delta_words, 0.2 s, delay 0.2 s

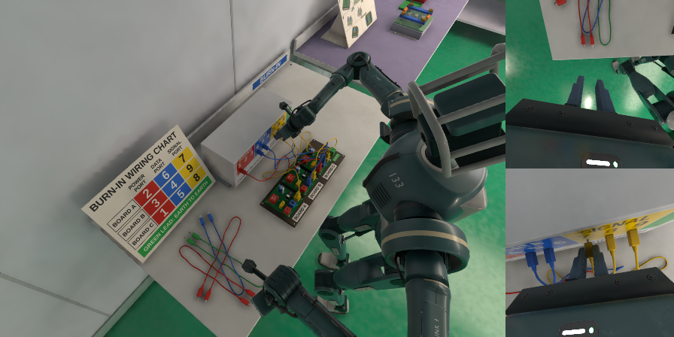R 118 948 826, -39 87 30, 60 0 80, 13. L 54 826 153, -6 100 6, 79 1 61, 22. Base. Camera 1055, 1 82 57, 100 -1 0

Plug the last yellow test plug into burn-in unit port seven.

R left 11 down 1 away 8 tipleft 1 close 13 L left 1 tipaway 0 B500500500
